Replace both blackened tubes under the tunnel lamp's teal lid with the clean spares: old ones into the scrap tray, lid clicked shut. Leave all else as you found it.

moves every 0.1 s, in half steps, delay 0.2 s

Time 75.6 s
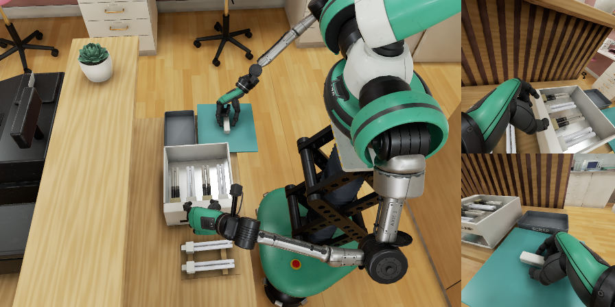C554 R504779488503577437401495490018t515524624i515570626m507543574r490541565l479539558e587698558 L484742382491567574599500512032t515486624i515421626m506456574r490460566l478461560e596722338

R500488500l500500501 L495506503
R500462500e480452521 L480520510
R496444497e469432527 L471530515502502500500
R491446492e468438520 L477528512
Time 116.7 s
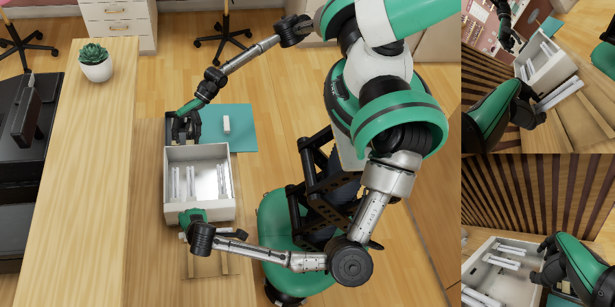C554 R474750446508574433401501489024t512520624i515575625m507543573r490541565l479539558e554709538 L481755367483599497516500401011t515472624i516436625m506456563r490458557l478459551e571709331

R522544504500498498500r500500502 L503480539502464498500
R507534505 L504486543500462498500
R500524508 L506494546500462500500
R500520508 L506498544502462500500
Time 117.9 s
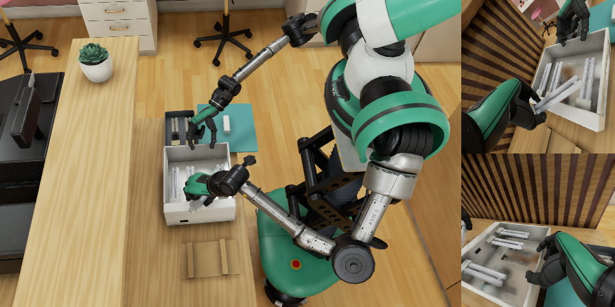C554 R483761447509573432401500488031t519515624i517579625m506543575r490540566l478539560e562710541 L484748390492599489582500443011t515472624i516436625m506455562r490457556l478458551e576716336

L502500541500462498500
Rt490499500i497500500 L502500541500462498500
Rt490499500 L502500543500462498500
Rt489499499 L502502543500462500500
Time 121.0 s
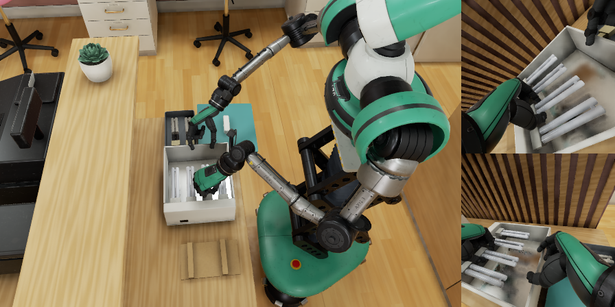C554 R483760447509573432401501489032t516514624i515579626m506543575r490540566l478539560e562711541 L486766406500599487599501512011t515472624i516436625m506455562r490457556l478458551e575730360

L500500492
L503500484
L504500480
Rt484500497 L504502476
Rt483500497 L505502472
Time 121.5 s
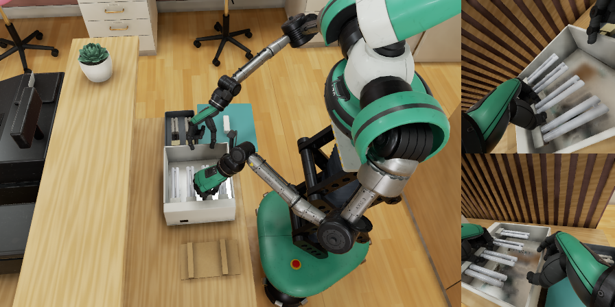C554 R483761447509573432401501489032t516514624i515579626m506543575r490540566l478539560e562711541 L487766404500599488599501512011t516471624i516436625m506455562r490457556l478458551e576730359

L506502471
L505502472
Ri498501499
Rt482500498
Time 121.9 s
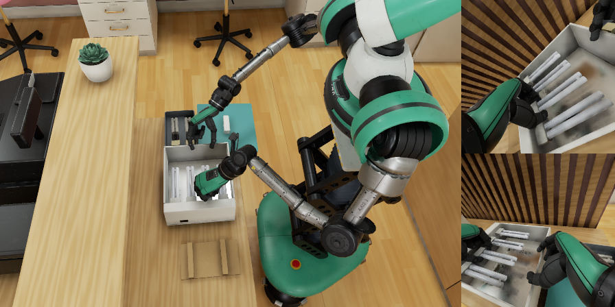C554 R483761447509573432401501489032t516514624i515579626m506543575r490540566l478539560e563711541 L488765402500599489599501511010t520469624i518433626m506455562r490457556l478458551e578729356

hold
L502504480
L500502490
L498502502t497492498i500513497
Ri498502500 L498500502t500497499i500505499
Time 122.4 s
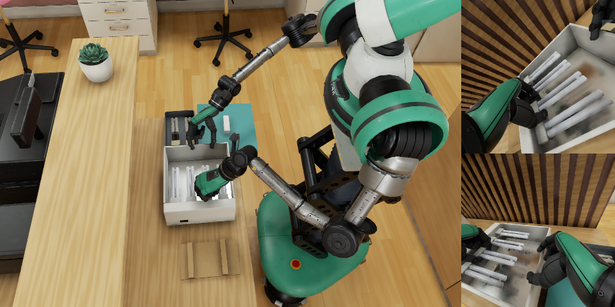C554 R483761447509573432401501489032t516514624i515579625m506543575r490540566l478539560e562711541 L488765402500599489599502510010t520468624i518433626m506455562r490457556l478458551e578729356

Lt502500500i501499500
Lt502501500i501498500
Rt483500498 Lt500501500i500498500
Lt500501500
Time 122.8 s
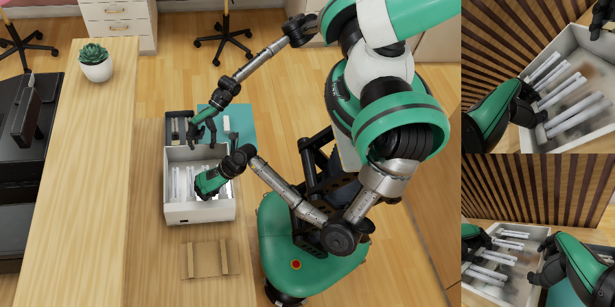C554 R483760447509573432401501489032t515514624i514579625m506543575r490540566l478539560e562711541 L488765403500599487599501512012t520470624i518432626m506455562r490457556l478458551e577730357

hold
Rt484500498i500501501
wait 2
R500498508t484495498i499505500 L500486502
R501478504t492502500i500498500 L500468502
R507452520504500503500t499503500i500495499m500500499 L498446502
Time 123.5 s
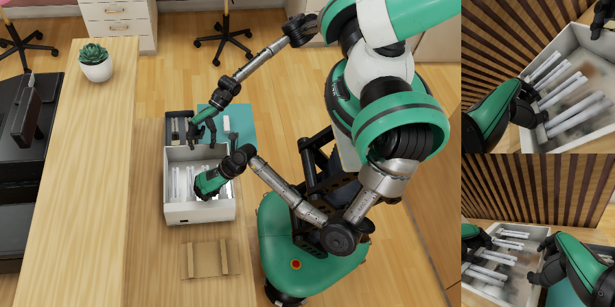C554 R483760447509573433401502489032t514515624i515581626m506543575r490540566l478539560e562711541 L488764402501599487599501512014t520471624i518429626m506455562r490457556l478458551e577729357

R517438542t504510499i501488498m501500498r500500498l501500498 L500434502t500502500i500499500
R532452567506500503500t506515498i501485498m501500497r500500497l501500497 L501434494510500502500t498510500i499492499m500501505r500502504l500501502
R540478589509500504500t504515498i501486498m500500497r500500497 L503446484522500502500t496514500i498491499m500502507r500501503l500502505
R543492598511500504500t502496501i500504501m500500502r500500502l500500501 L503464474530500502500m500501508r500502507l500501504e522494468
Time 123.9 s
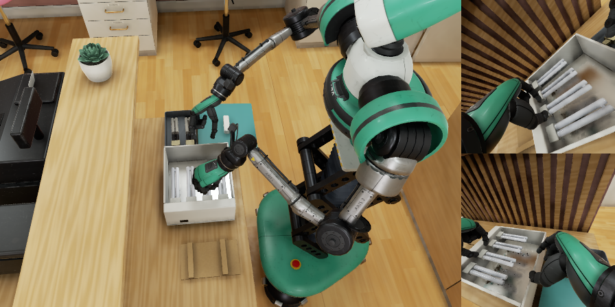C554 R486750456507576435401501490020t514522624i515571624m506543573r490540564l479539558e566703549 L487752403500599490599501512017t520474624i518428626m506455563r490457557l478459552e574729357

R542494600511502504500m500500502r500500502 L502478470534502502500t497507500i498497500m500500506r500500504
R545504598512502502500t500490501r500500502 L501488462534502502500m500500505r500500504l501500502
R545520594512502502500m500501501r500500501l500500501 L504494456536500503500r500500502
R542548577510500502500 L504500458536500503500t499500500r500500502l500500502
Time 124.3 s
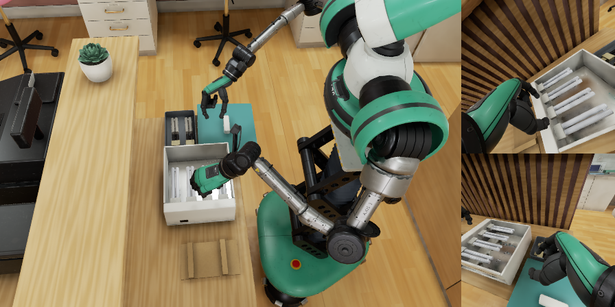C554 R495750477504581442400498491024t515520624i515574625m506543574r490540565l479539559e577684561 L488746397498599513599501512032t516485624i515421625m506456572r490459563l478460556e581727350

R539572554 L503502462536500503500r500500502l500500502
R529578530502500500500 L501504464536500503500r500500502
R518566512 L501506464536500503500r500501501
R509538504 L503506464536500503500r500501501
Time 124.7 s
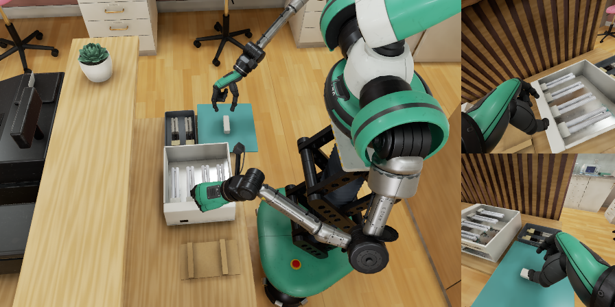C554 R502763489503584445400497491025t515519624i515575625m506544574r490540566l479539560e581679564 L489746390496592539599500512032t515486624i515421625m506457574r490459565l478460558e592726344

R504514501 L503504464536502503500l500501501
L503504464536502505500
L502506466534500504500
L501506474526500501500l501500500
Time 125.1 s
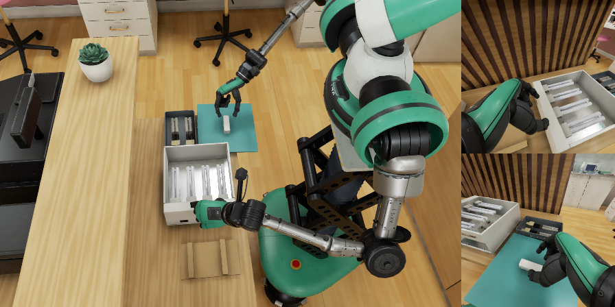C554 R504767490503584445400497491026t515519624i515575625m506544574r490540566l479539560e581682563 L489747383494579562599500511032t515486624i515421625m506457574r490460566l478461559e599725342

L499502484518500501500
L500502490512500500500
L501502494
L500500498502500500500
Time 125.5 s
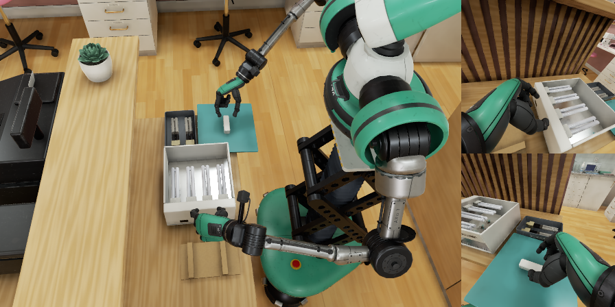C554 R503767490503584445400498492026t515519624i515575625m506544574r490540566l479539560e581682563 L489747379492569572599500511032t515486624i515421625m506457574r490460566l479461559e601725342

hold
hold
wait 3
L502500500
L502498498
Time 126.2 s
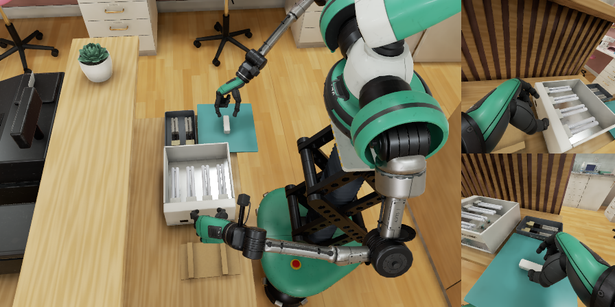C554 R503767490503584445400498492026t515519624i515575625m506544574r490540566l479539560e581682563 L489747379492568573599500511032t515486624i515421625m506457574r490460566l479461559e601725343

L502498498
hold
hold
hold
R500518498t500505500i500495500
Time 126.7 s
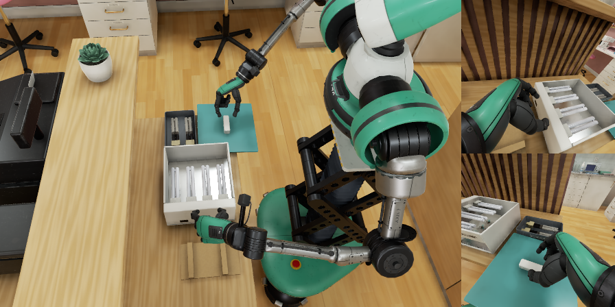C554 R503767490503584445400498492026t515519624i515575625m506544574r490540566l479539560e581682563 L490747378492568573599500511032t515486624i515421625m506457574r490460566l479461559e602725343

R501536494
R499540494
R499534496t500508499i500493499m500500499r500500499l500500499
R499532494t499500500i500499500m499500500r500501500l501500500
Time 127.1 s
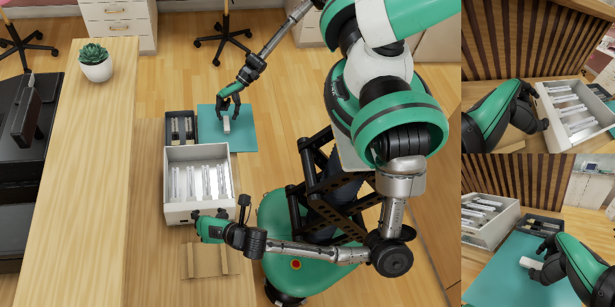C554 R504772489503584445400498491019t515523624i516571625m506544574r490540566l479539560e581685562 L490747378492568573599500511032t515486624i515421625m506457574r490460566l479461559e602725343

R499528496t500506499i500493499m500500499r500500499
R500518498t500498501i500502501m500500501r500500501
hold
hold
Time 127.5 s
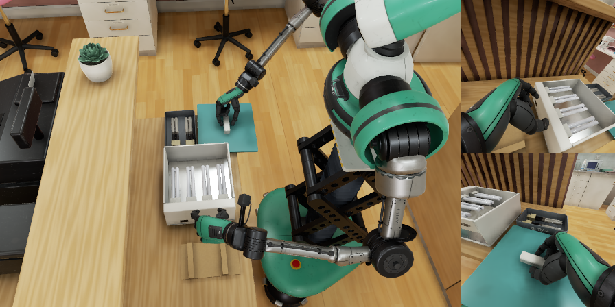C554 R504779488503584445400498491013t515527624i516566625m506544574r490540566l479539559e581691560 L490747378492568573599500511032t515486624i515421625m506457574r490460566l479461559e602725343

Rt500502500i499497500
Rt500506500i500494500
Ri500493500
Rt500505500
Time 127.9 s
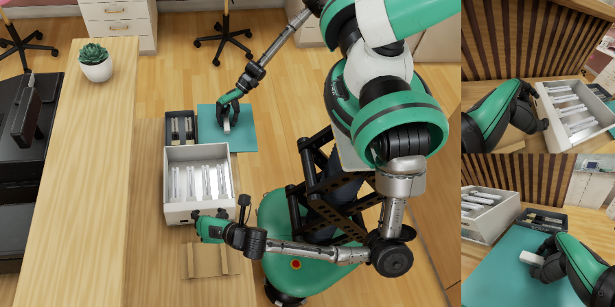C554 R504779488503584445400498492014t515526624i515567626m506544575r490540566l479539560e581692560 L490747378492568573599500511032t515486624i515421625m506457574r490460566l479461559e602725343

Rt500500499i500497499
Rt501513496i502484495m500500498r500500498l500500499
Rt503526490i505472488m500500497r500500497l500500497
Rt504536484i507465482
Rm500500497r500500497l501500497
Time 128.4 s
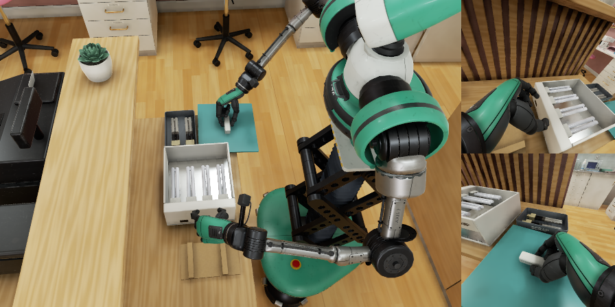C554 R504779488503584445400498492008t515530624i515562626m506544574r490540565l479539559e581692560 L490747378492568573599500511032t515486624i515421625m506457574r490460566l479461559e602725343

Rm500500497r500500497l501500497
Rm500500497
Rm500500497r500500497l500500498
Rm500500497l500500498
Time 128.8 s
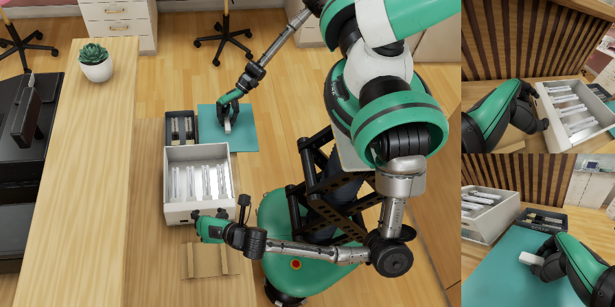C554 R504779488503584445400498492007t515531624i516561625m506544571r490540562l479539556e581692560 L490747378492568573599500511032t515486624i515421625m506457574r490460566l479461559e602725343

R500494500m500500497r500501497
R500470498
R500440498m500500497l500501499
R502412498t505535484m500500497r499501498l500501499
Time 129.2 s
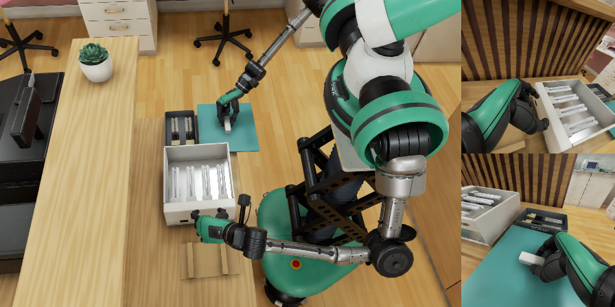C554 R503777488502584445400497492007t515531624i516561625m507544566r491541558l479539553e581690560 L490747378492568573599500511032t515486624i515421625m506457574r490460566l479461559e602725343

R500392498
R501384496
R497392485m500501499r500501499l500501499
R487424453500500498500
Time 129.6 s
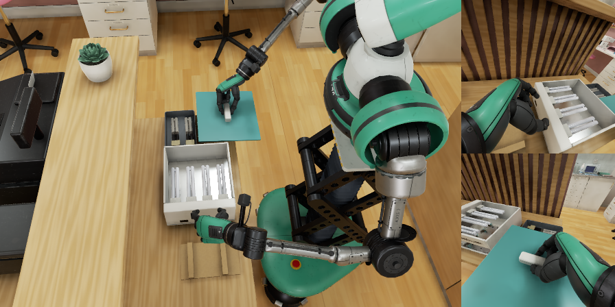C554 R503759488502584446400497492007t515531624i516561625m507544563r490541557l479540552e582680564 L490747379492568573599500511032t515486624i515421625m506457574r490460566l479461559e602725343

R473458418500498498500e485580485
R467484396500498498500e470630466
R461494391500498498500
R461500391
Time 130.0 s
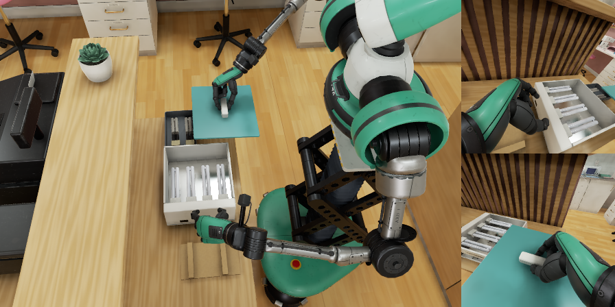C554 R500745476504584446400498491007t515531624i516561625m507545563r490542556l478541551e580677564 L490747378492568573599500511032t515486624i515421625m506457574r490460566l479461559e602725343

R461498391500500498500
R464498389502500498500
R464498389502498498500
R463498391
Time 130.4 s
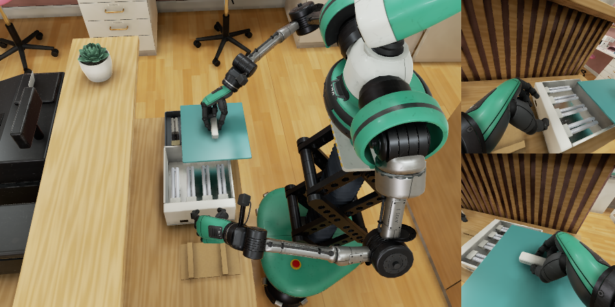C554 R492745453506584447400500490007t515531624i516561625m507545563r490542556l478541551e569704550 L490747378492568573599500511032t515486624i515421625m506457574r490460566l479461559e602725343

R463498395502500498500e436536407
R466500400e442524410
R468504409e453516416 L500500500502500500500
R479518439500500500500
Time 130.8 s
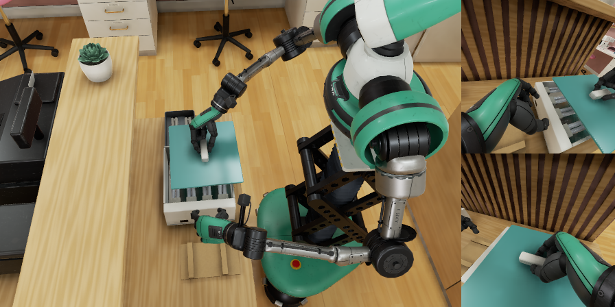C554 R484745427508585448401502489007t515531624i516561625m507545563r490542556l478541551e552717524 L489747378492568573599500511032t515486624i515421625m506457574r490460566l479461559e602725343

R489528471
R497524493
R500514498
hold
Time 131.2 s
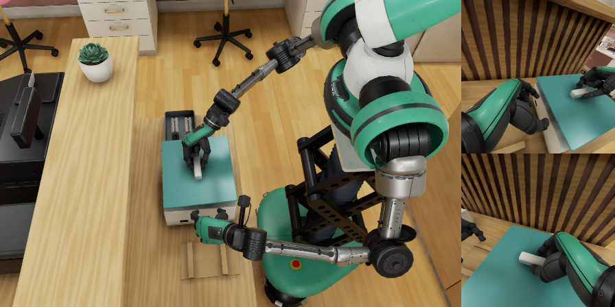C554 R481749418508585449401503489007t515531624i516561625m507545563r490542556l478541551e549719516 L489747378492567574599500511032t515486624i515421625m506457574r490460566l479461559e602725343

hold
R500500502
R500500502
hold
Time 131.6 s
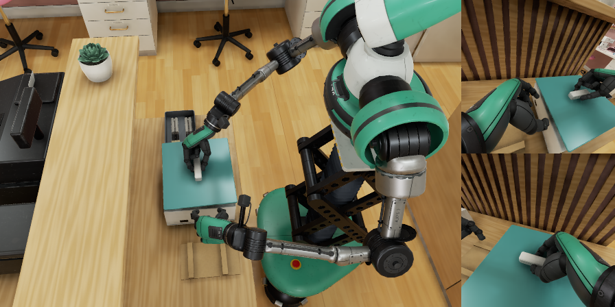C554 R481750418508585448401502489007t515531624i516561625m507545563r490542556l478541551e550720516 L489747378492567574599500511032t515486624i515421625m506457574r490460566l479461559e602725343

hold
R500506502502504500500
R499512504502506500500t506535484r500501500l500501500
R501514504
R502514502
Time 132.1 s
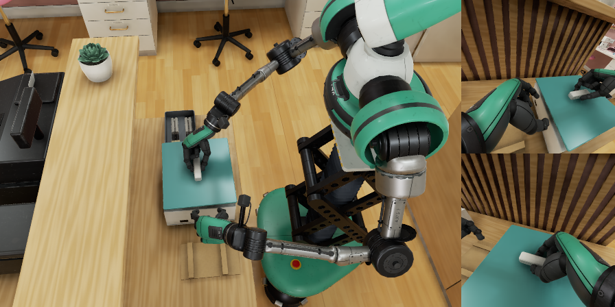C554 R481751418507586449400502490007t515531624i516561625m507545563r490542556l478541551e550720516 L489747378492567574599500511032t515486624i515421625m506457574r490460566l479461559e602725343

R500514500
R500512500
R500514500
R500516500
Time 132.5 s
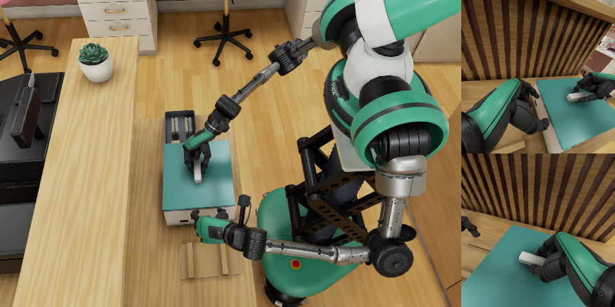C554 R481755419506586449400502492007t515531624i516561625m507545563r490543556l478542551e551721515 L489747378492567574599500511032t515486624i515421625m506457574r490460566l479461559e602725343

R502522500
R500528500502500498500
R500528500
R500526500t503535484
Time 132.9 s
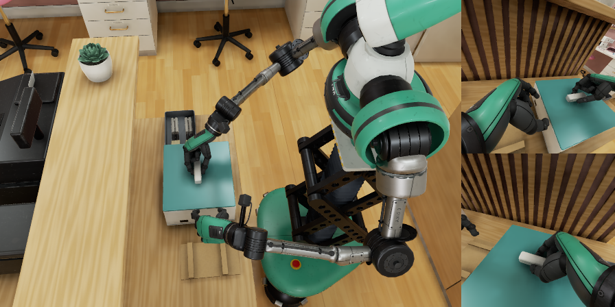C554 R481755419505585448400501492007t516531624i516561625m507545563r490543556l478542551e552721515 L490747379492567574599500511032t515486624i515421625m506457574r490460566l479461559e602725343

hold
hold
R500512500
R500502500t502527489i504474488
R500500500t500509497i501490497
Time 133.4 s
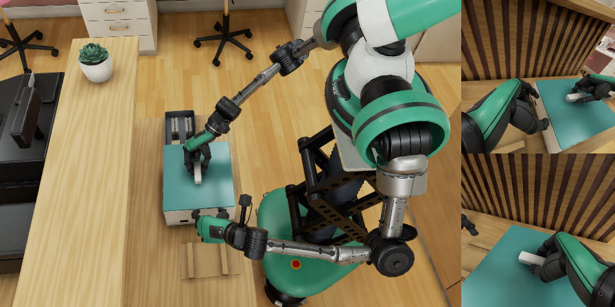C554 R481756419506585448400501491007t516531624i516561625m507545563r490543556l478542551e552721515 L490747379492567574599500511032t515486624i515421625m506457574r490460566l479461559e602725343

Rt501499500i499500500
Rt501499500i499501500
Rt501499500i500502500
Rt500499500i500502500
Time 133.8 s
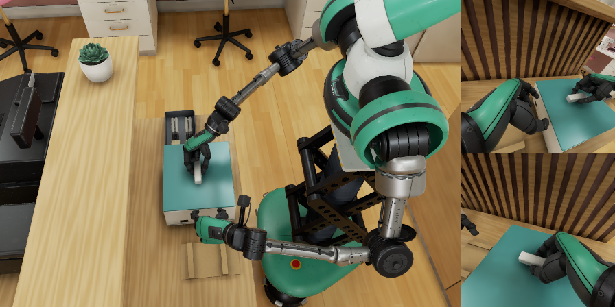C554 R480755419506586449400502492010t516529624i516562625m507545563r490543556l478542551e551721515 L489747378492567574599500511032t515486624i515421625m506457574r490460566l479461559e602725343

Rt500495500i500505500m500500502r500499501l500499501
Rt499494500i499507500m500501504r500498504l500500503
Rt499496500i499508500m500498507r500499503l500499504
Ri499507499m500498508r500499507l501498506
R500496502t499498500i499506499m499498507r500499505 L502496500
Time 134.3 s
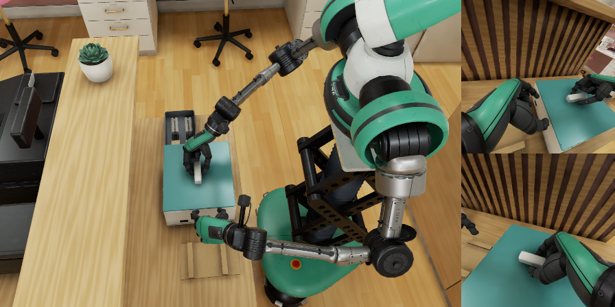C554 R481756419506586449400502492018t516524624i516568625m507545565r490541559l478542553e551721515 L489747378492567574599500511032t515486624i515421625m506457574r490460566l479461559e602725343

R499474504t500493500i500509500r500499505l500500502 L516482501
R500446510t500491500l500500502 L530464504
R511420516t500493500i500504501r500500502e485480524 L546446505
R526406523l501499502e490476533 L556436506
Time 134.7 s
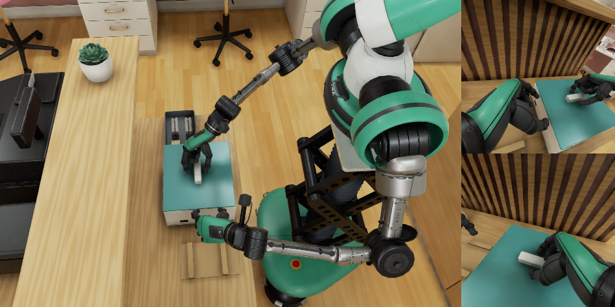C554 R480752420506586449400502492026t515519624i515578625m506543573r490540565l478540558e551720516 L492745379492567574599500511032t515486624i515421625m506457574r490460566l479461559e605724342

R541406530i500499500e499480536 L550444505
R553416532e505482538 L538456505
R550434528500500498500 L520476502
R539448520
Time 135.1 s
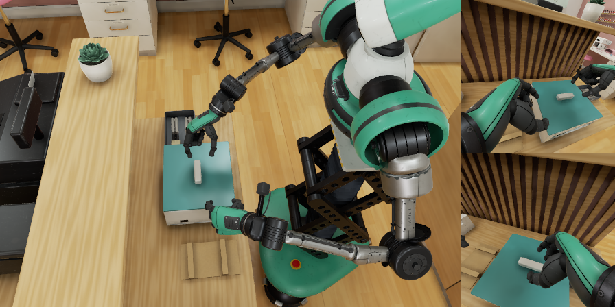C554 R485735424506586449400502492032t515514624i515580626m506543574r490540566l479539560e550717522 L501734380491567573599500511032t515486624i515421625m506457574r490460566l479461559e611721340

R522472510 L500500500
R507490503
hold
hold
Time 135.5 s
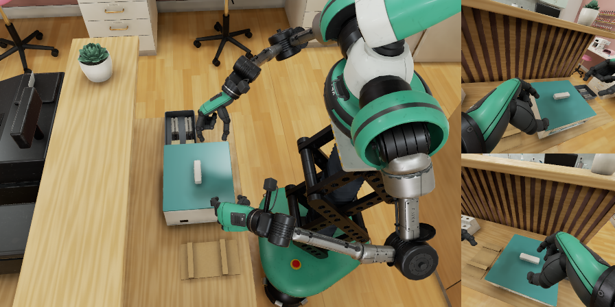C554 R493725429506586449400502493032t515514624i515579625m506543574r490540566l479539560e551715527 L503731380492567574599500511032t515486624i515421625m506457574r490460566l479461559e613721340

hold
hold
hold
hold
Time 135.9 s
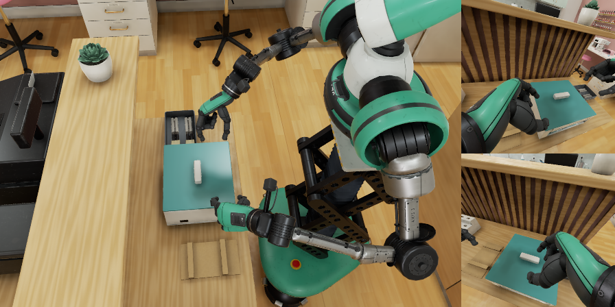C554 R493724429506586449400503492032t515514624i515579625m506543574r490540566l479539560e550714527 L503731380492567574599500511032t515486624i515421625m506457574r490460566l479461559e613721340

hold
hold
hold
hold
